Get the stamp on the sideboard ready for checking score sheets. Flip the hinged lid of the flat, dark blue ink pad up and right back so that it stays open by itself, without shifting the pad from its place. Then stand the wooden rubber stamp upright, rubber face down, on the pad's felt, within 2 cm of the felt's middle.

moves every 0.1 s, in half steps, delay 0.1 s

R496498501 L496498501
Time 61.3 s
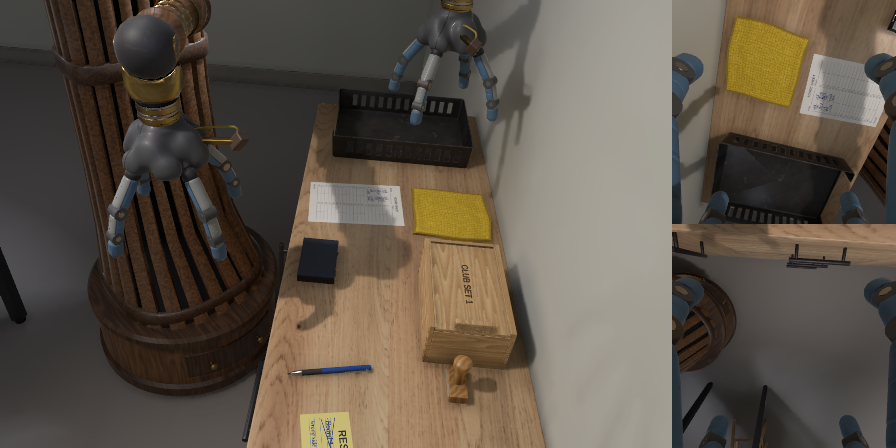C539 R452651437503600500428502430195t500390679i609500679m500609679r391500679e437589540 L568638526501600494444496417196t500610679i610500679m500390679r390500679e523593622

hold
L498496501
Re506504494 Le509504495
Re508510493 Le511510494
Re508514493 Le511512494
Re508514493 Le513512494
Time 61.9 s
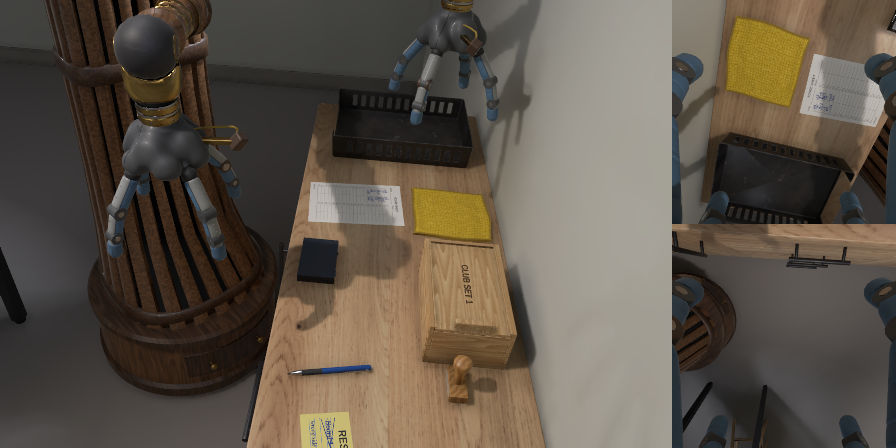C539 R452651437503600500429502430195t500390679i609500679m500609679r391500679e438592540 L568638526501600494444496417196t500610679i610500679m500390679r390500679e524595621

Re510518493 Le515514493
Re510520493 L496496499e515518493
Re512522492 Le517520493
R497498499e513524489 Le518522492
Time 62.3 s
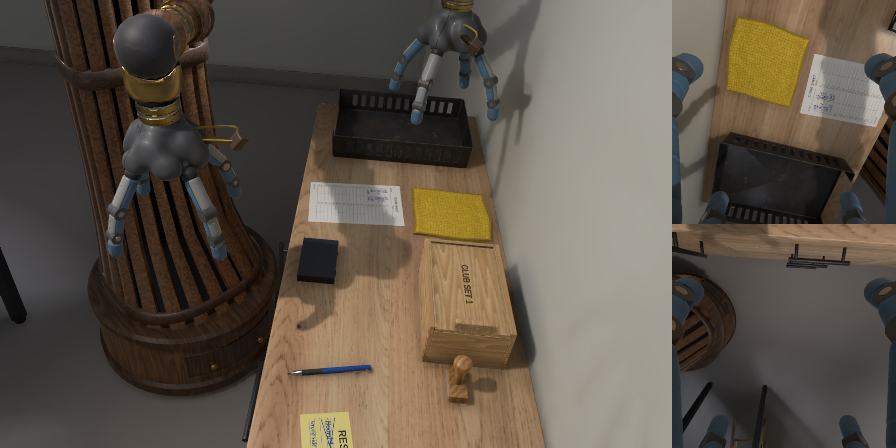C539 R452651437503600500428502430195t500390679i609500679m500609679r391500679e440596540 L568637526501600494444496417196t500610679i610500679m500390679r390500679e526600621

Re513526489 Le518524492
Re513526489 Le520524491
Re516528491 Le520524491
R496498501e515528489 Le520526490
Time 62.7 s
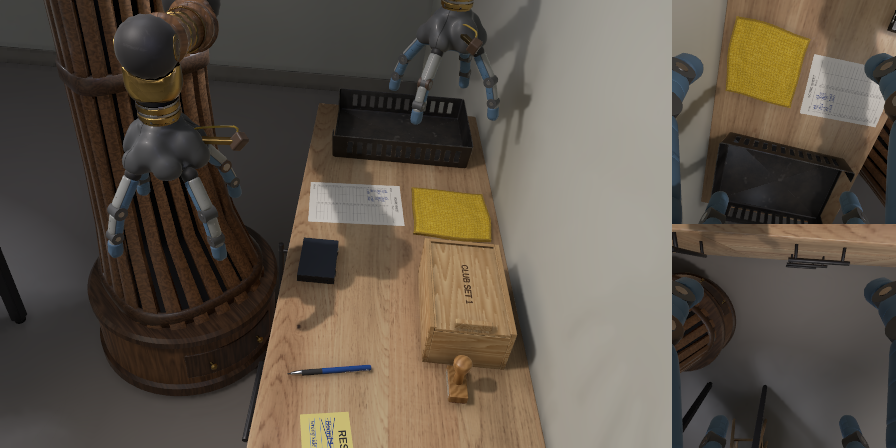C539 R452651436503600500429502430195t500390679i609500679m500609679r391500679e442603538 L568637526501600494444496417196t500610679i610500679m500390679r390500679e530606620

R496498501e515528489 Le525520494
Re515526487 Le537510503
Re515526487 Le545502509
Re515526487 Le545500509
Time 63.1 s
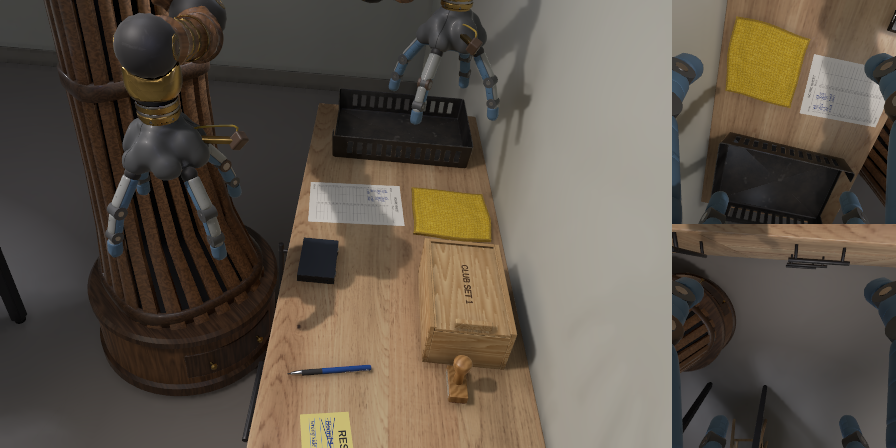C539 R452650437503600500429502430195t500390679i609500679m500609679r391500679e445609537 L568637526501600494444496417196t500610679i610500679m500390679r390500679e536609621

Re515526487 Le542500506
Re515526487 Le539500504
Re515524487 Le537502503
Re519520488 Le534502502
